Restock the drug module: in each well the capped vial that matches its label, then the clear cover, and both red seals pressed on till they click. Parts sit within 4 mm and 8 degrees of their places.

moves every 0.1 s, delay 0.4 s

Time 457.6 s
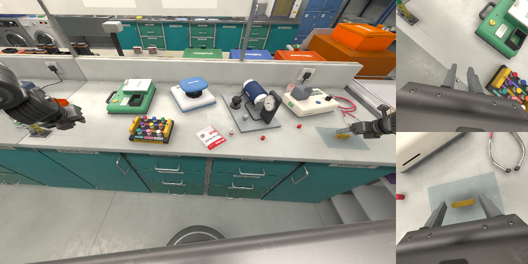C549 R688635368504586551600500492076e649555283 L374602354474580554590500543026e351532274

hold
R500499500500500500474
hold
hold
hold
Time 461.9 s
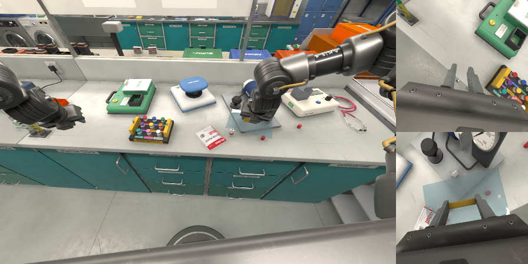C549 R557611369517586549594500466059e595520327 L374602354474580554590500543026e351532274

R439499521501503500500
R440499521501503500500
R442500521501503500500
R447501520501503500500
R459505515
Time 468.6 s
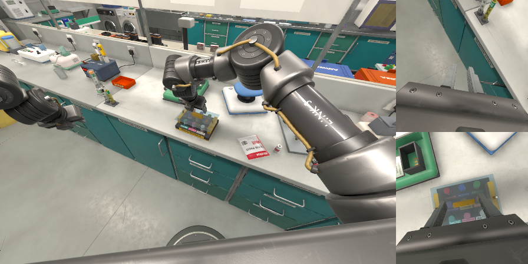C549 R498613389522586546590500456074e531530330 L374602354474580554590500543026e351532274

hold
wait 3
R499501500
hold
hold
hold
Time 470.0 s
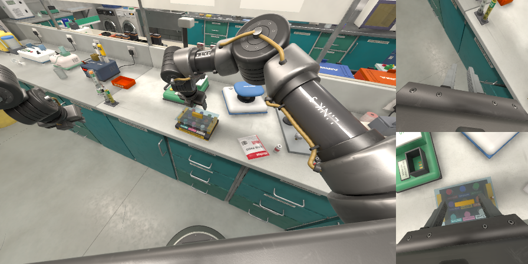C549 R498609389522586546590500456074e531527329 L374602354474580554590500543026e351532273

L502499501 B500500448
B500500463
R497499498 L497500498 B500500481
R496499499
L497500498
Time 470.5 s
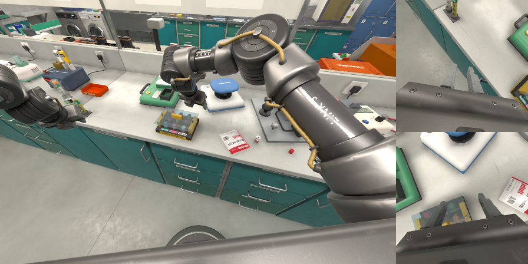C549 R498609389523586546589500455074e531527329 L374602354474580554590500543026e351532273

hold
hold
L502499500
R501500500500499500500
hold
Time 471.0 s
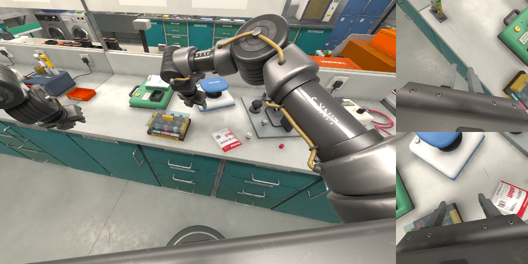C549 R498608389523586546589500455074e531527329 L374602354474580554590500543026e352532274

hold
hold
hold
R510500496
R522501492501499500466
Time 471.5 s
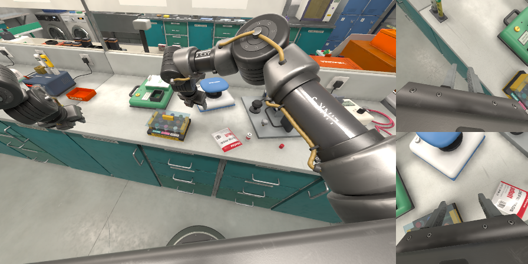C549 R498609389523586546590500456074e531527329 L374602354474580554590500543026e351532274

R539502487502499499500
R550503484503499499500
R559503481503499499500e555485506
R560502480503498499500e551479500
R560503479503498498500e548480497
R560503478e548484495
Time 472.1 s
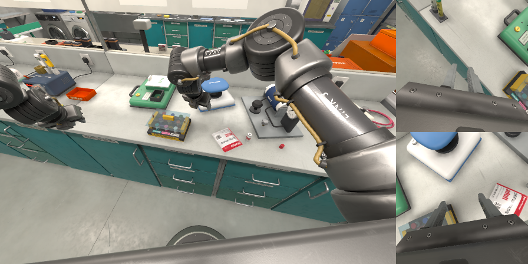C549 R505609387523585548590500457068e539525331 L374602354474580554590500543026e352533274

R560503479502499498500e550491495
R560503480503499498500
R561503479503498498500
R561504479503498499500
R561503479503499499500
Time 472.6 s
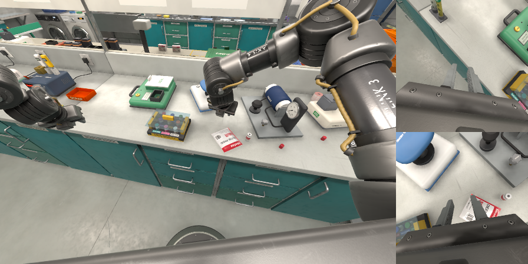C549 R533610377523582553591501459040e564517332 L374602354474580554590500543026e351533274

R561503479503499499500
R560503479503499498500
R560503479503499498500
R560503480503499498500
R558504480503498499500
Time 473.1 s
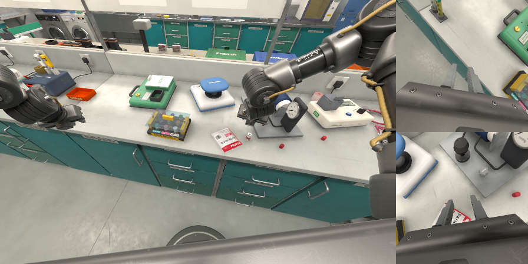C549 R561612368523578558592501462040e589516327 L374602354474580554590500543026e351532274

R551508483502498499500
R542512485502499499500e556537458
R530519490e541542468
R521524493501500499500e531545475
R512529497e520541482
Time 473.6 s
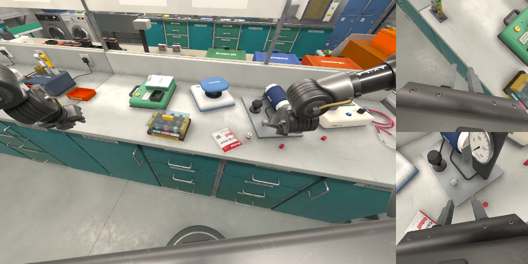C549 R589613358523575562593501464040e620522313 L374602354474580554590500543026e351532273

R506530498e512536488
R503526499e507525494
R501518499501500500500
R500510500
R499505500
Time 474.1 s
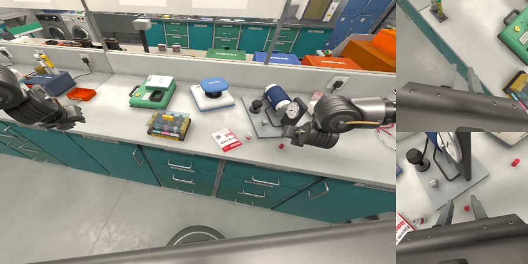C549 R603622354524574563594500465040e640541298 L374602354474580554590500543026e351533274

hold
hold
hold
R499507500500500500491
R499513500
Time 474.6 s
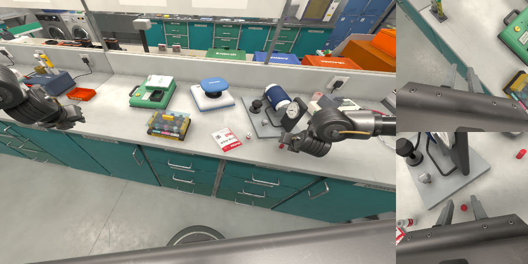C549 R604630353524573564594500465040e641548296 L374602354474580554590500543026e351532274

R499519500
R499519500
R500517500
R500513499
R500508499
hold
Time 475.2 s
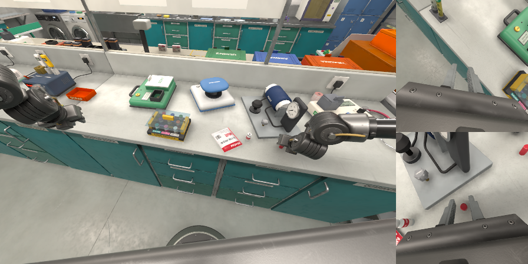C549 R603635354524573564594500465031e641551297 L374602354474580554590500543026e351532274

hold
R500499500500500500478
hold
hold
hold
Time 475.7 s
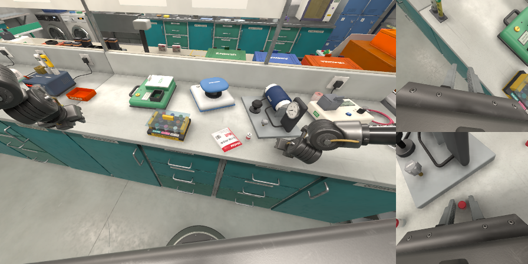C549 R603640353524573564594500465031e641554296 L374602354474580554590500543026e351532274

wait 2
R499490500
R499477500
R499459501e497474503
R498448501500499500500e497465503
R492443504500498500500e493463506
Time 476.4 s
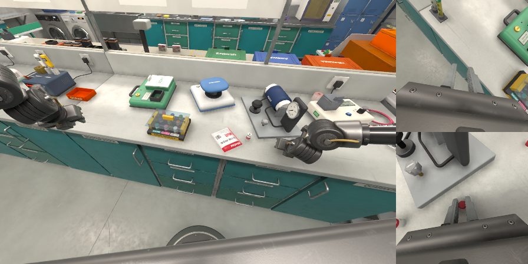C549 R603640353524573564594500465016e642554296 L374602354474580554590500543026e351532274

R485447506500497499500e488466511
R472460512500494499500e481471520
R461477516499491499500
R449491521499488500500
R441496523500486500500
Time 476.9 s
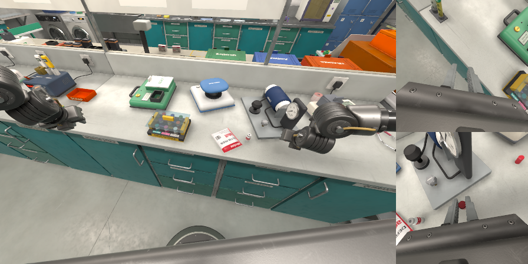C549 R602622354522573565594501467016e641543297 L374602354474580554590500543026e351533274

R436499523500485500500
R436500522500485500500e462496532
R436500521500485501500
R436500520500485501500
R436500519500485501500
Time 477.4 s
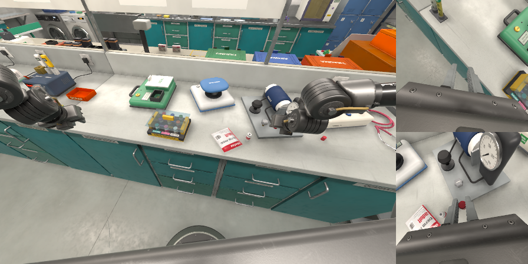C549 R586611360515573566598500479016e629534310 L374602354474580554590500543026e351533274

R435500518501485500500
R435499518501485500500e464503520
R434499517500484500500e464503518
R435499516500484501500e465505516
R434500514500484501500e464508515
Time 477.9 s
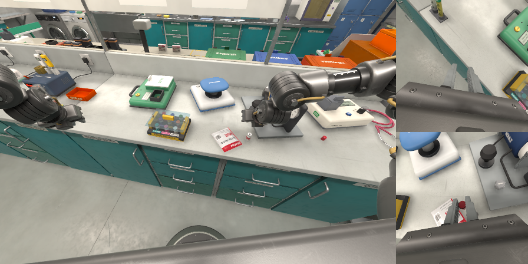C549 R553611371497574568600500505016e611534323 L374602354474580554590500543026e351532274

R435499513501485501500e464507513
R435499513500485500500e461506512
R434499512500485500500e459507511
R435500511500485500500e459507509
R434499510501485501500e458506507
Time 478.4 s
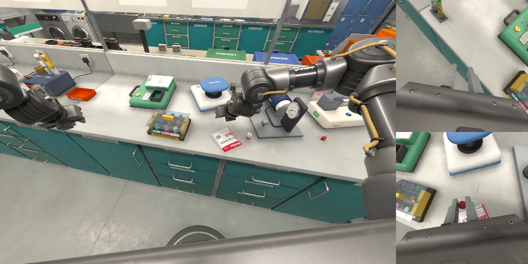C549 R525611379482573565596500527016e593536332 L374602354474580554590500543026e351533274

R435499510501485501500
R434499509500485501500
R434499508500485500500
R433499507500485500500
R435500506501485500500
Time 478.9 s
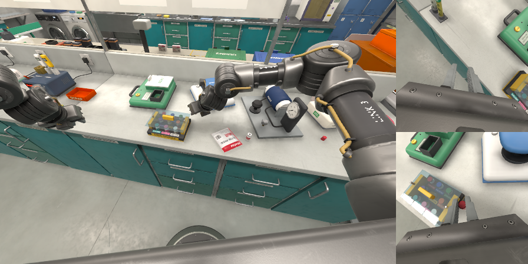C549 R494611384466574559587500550016e574539337 L374602354474580554590500543026e351533274

R437500505501485501500
R440500504501486501500
R450504504500489500500
R462510503500492500500
R478513502500495500500
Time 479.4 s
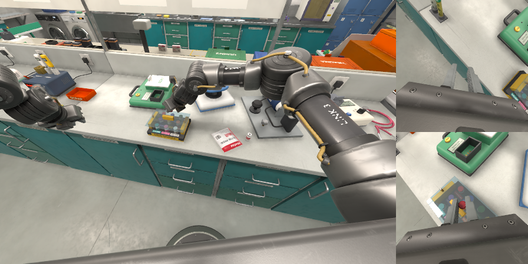C549 R459611388452574548570500571016e550543337 L374602354474580554590500543026e351532274

R490514501
R498510501
R501506501
R501503500
hold
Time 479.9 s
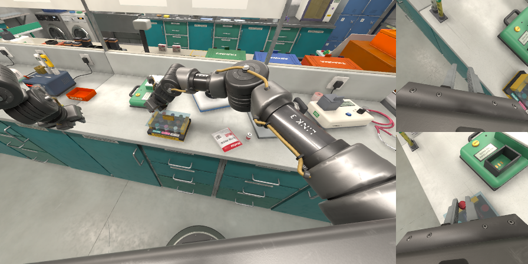C549 R438613389444573539557500582016e529549332 L374602354474580554590500543026e352532274

hold
hold
hold
hold
hold
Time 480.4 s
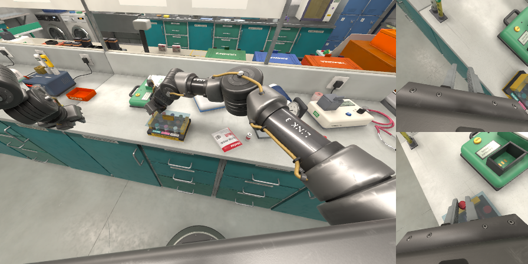C549 R436617389444573538557500582016e527551331 L374602354474580554590500543026e351532274

R500502500
R500504500
R500506500
R500506500
R500506500
R500507499
R500507499
R501509500
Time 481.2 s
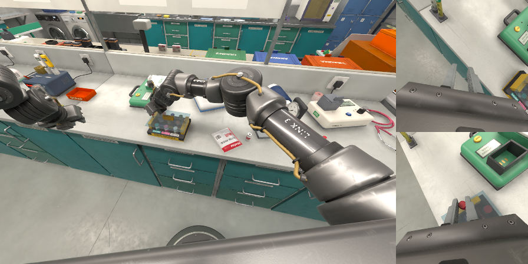C549 R436618389444573538557500582016e527552331 L374602354474580554590500543026e351532274

hold
R501502500
hold
hold
hold
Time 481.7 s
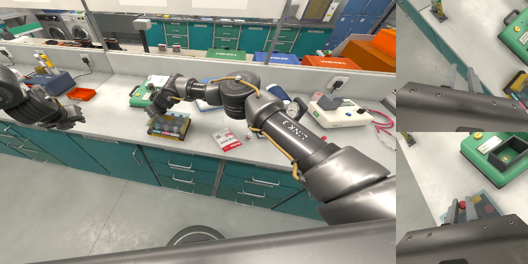C549 R436622389444573538557500582016e527554331 L374602354474580554590500543026e351532274

R501503500
R501505500
R501508500
R501510500
R501513500
R501514500
R501514500
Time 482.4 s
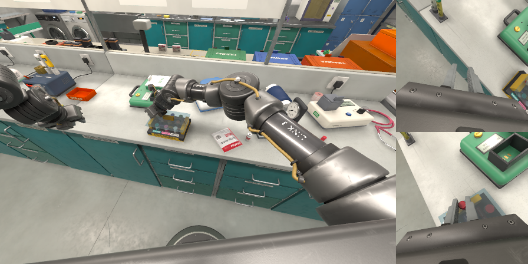C549 R436623389443573539557500582016e527555331 L374602354474580554590500543026e351533274

hold
hold
R501510500
R501506500
R501502500
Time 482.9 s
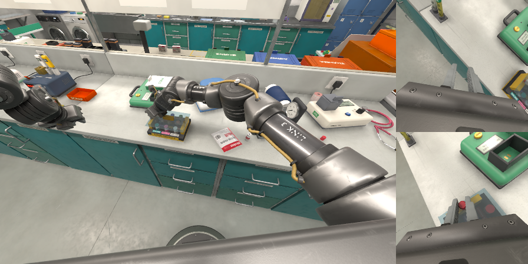C549 R436623390443572539557500582016e527556332 L374601354474580554590500543026e351533275

R501499500
R501498500
hold
hold
R501499500
R501500500500500500510
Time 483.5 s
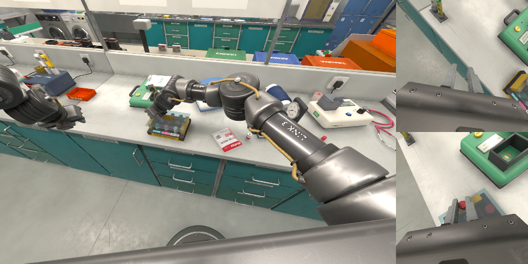C549 R436623389443573538556500583016e527555331 L374602354474580554590500543026e351532274

hold
hold
hold
hold
hold
R500489500
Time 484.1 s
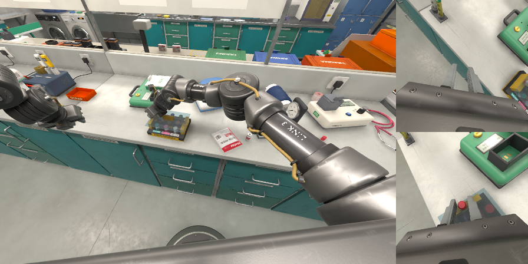C549 R436623389444573538557500582026e527555331 L374602354474580554590500543026e351532274

R501478500
R504463499
R510459495500502500514
R522464491500505500500e529466508
R534478486499507500500e538473510
R547491483498510500500e547482511
R556499480498512500500
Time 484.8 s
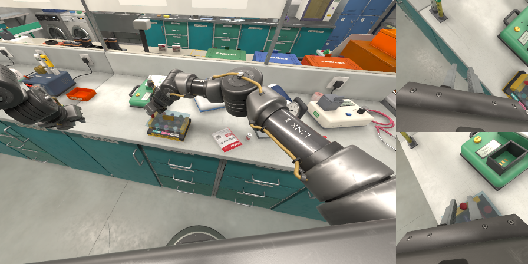C549 R436616389444573538556500583026e528550331 L374602354474580554590500543026e351532274

R561502478498513500500
R561503478498513499500
R561503479498513499500
R562504480497513499500
R563504481497513500500
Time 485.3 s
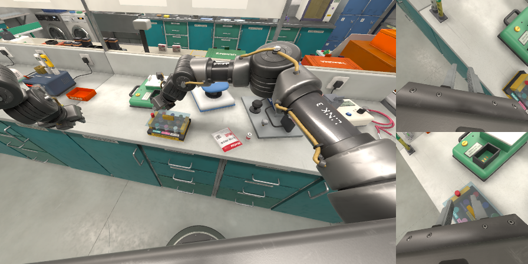C549 R453606383449574544567501575040e547539336 L374602354474580554590500543026e351532274

R564504482497513500500e542491495
R564504483498514499500
R564504484498514499500
R564504485498514499500
R565504486497514499500
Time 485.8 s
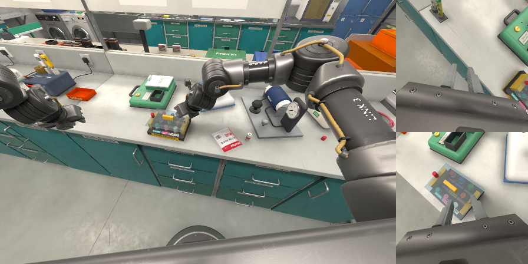C549 R482607373459575552581503559040e570536337 L374602354474580554590500543026e351532274

R565504488497514499500
R565504488497514499500e541492484
R565504489498514499500
R566504490498514499500
R565503491498514500500
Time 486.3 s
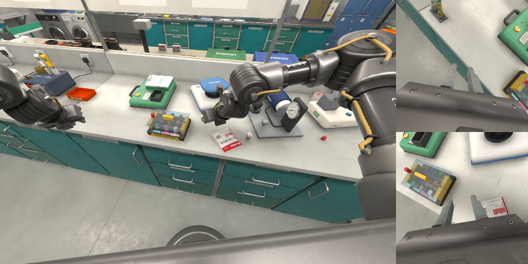C549 R512608366472577557592504540040e589533333 L374602354474580554590500543026e351532274

R566503493497514500500
R567503493497514499500e544502470
R567504494498514499500e543503467
R566503495498514499500
R565503496498514500500
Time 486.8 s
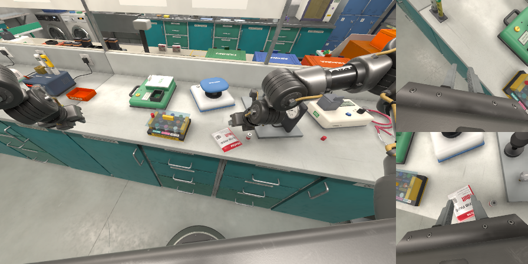C549 R543610361485579559598505518040e610532324 L374602354474580554590500543026e351533274

R566502498498514499500
R567503499498514499500
R566503500498514499500e530510461
R565503500498514500500e527510461
R566502501498514500500e523509463
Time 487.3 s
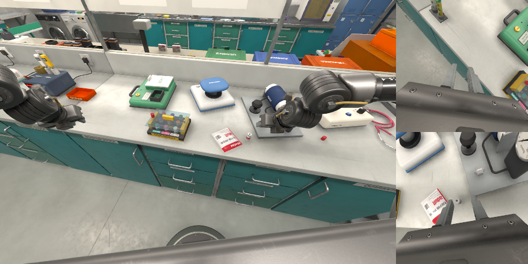C549 R574611358499581558600505496040e631534307 L374602354474580554590500543026e351532274

R565502502498514499500
R565503504498514499500
R565503505498513499500
R565502506499513500500
R566502506499513499500
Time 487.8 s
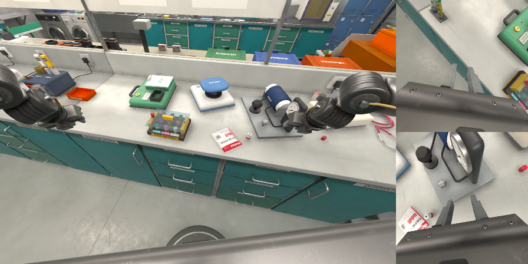C549 R602612358511583555597504475040e646540288 L374602354474580554590500543026e351532274

R565502507499514499500
R562503508498513499500
R554505509498511499500e498497503
R545510508499509499500
R533516506500507499500
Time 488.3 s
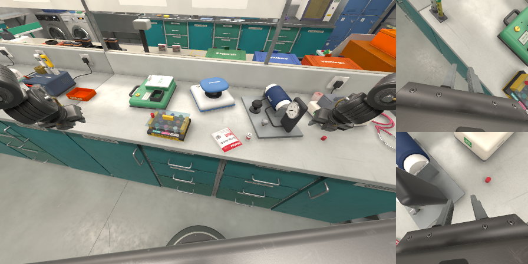C549 R635614361523585548588502453040e651545277 L374602354474580554590500543026e351532274

R523523503500505499500
R513529502
R506530501500501500500
R502526501
R500518501
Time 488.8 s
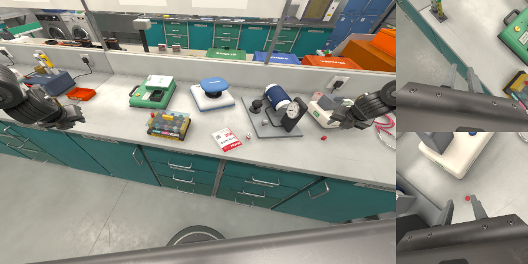C549 R660617364531586541579500438040e651545278 L374601354474580554590500543026e351532273

R499510500
R499505500
hold
R500501499
hold
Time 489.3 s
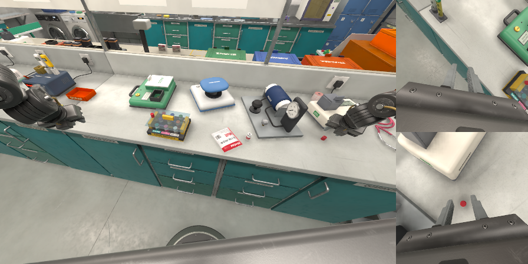C549 R664630365533586540577500436040e650548280 L374601354474580554590500543026e351532273

hold
R500500500
R500503500500500500491
R499509500
R499515500
R499519500
R500519500
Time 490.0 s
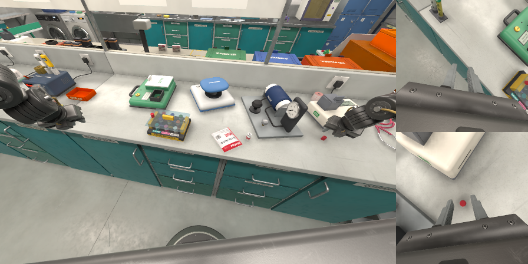C549 R663631365532586540577500437040e650549280 L374601354474580554590500543026e351532274

R500516500
R500511500
hold
hold
hold
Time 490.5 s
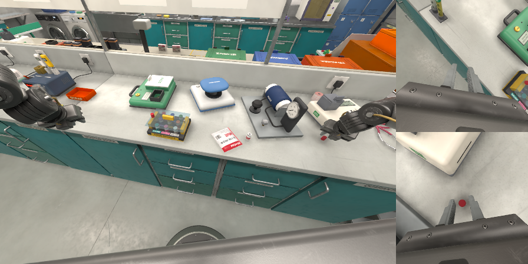C549 R663637365533586540577500437031e649550282 L374601354474580554590500543026e351532274

R499499500500500500477
hold
hold
R500500500
hold
hold
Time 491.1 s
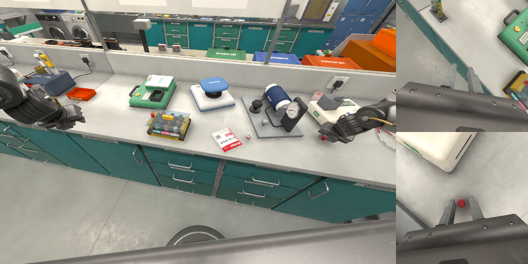C549 R663641365533586540577500437031e649551283 L374601354474580554590500543026e351532274

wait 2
R500490500
R500477500
R500459500
R499448499
R495442498e503483491
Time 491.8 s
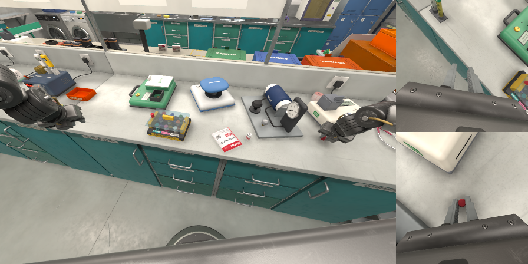C549 R663641365533586540577500437017e649551283 L374601354474580554590500543026e351532274

R489445498500498500500e502483494
R481460496499496500500
R473478494499495500500
R460491492499493500500
R448497492500490500500
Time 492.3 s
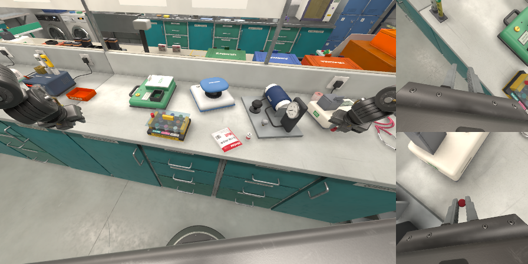C549 R662623365532586540577501437017e651547279 L374601354474580554590500543026e351532274

R439500493500488500500
R436500494500487500500
R434500497500487500500e491490519
R434501499499487500500
R434501501499487501500
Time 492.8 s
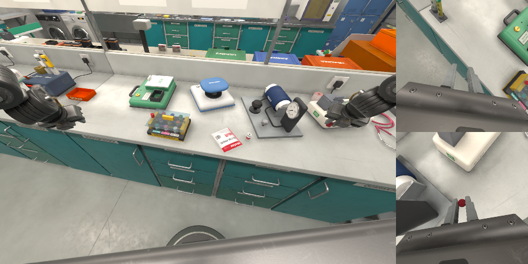C549 R644611361528586544584500446017e651544277 L374602354474580554590500543026e351533274

R434500502499487501500
R434500503500487501500
R434500504500487500500e472486539
R435500505500487500500e468486540
R434500506500487500500e465487540
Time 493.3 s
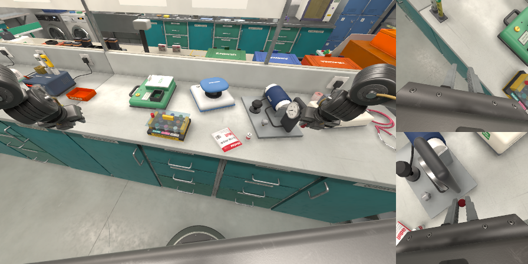C549 R614611360518586548594500465017e646540287 L374602354474580554590500543026e351532274

R435500507500487501500e463490538
R434500507500487501500
R435499508500487501500
R435500508500487500500
R435500509500487500500
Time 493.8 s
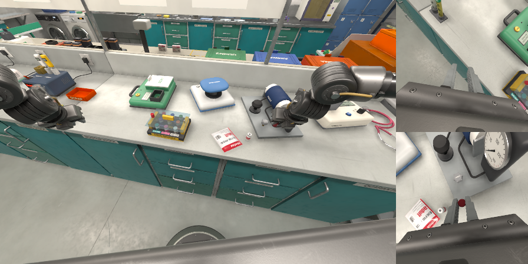C549 R583611362508586551599499485017e633534305 L374602354474580554590500543026e351532274

R436500509500488500500e453496528
R435499510500487501500e453496524
R436499510500487500500
R436499510500487500500
R435500510500487500500
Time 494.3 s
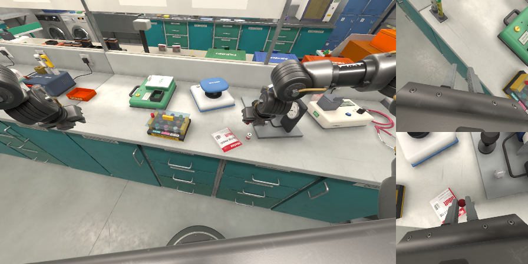C549 R556612366498586551600500504017e613531322 L374602354474580554590500543026e351533274

R436500511501488501500
R436500511500488501500e454503512
R437499512500488501500e454501509
R438499512501487500500
R442500511501488500500
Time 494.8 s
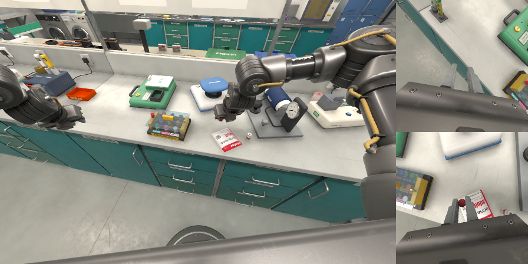C549 R522611371487586549596500527017e590531332 L374602354474580554590500543026e351532274

R447502510500489500500
R457506508500492501500
R467510506500494501500
R479512504501496501500
R489512503
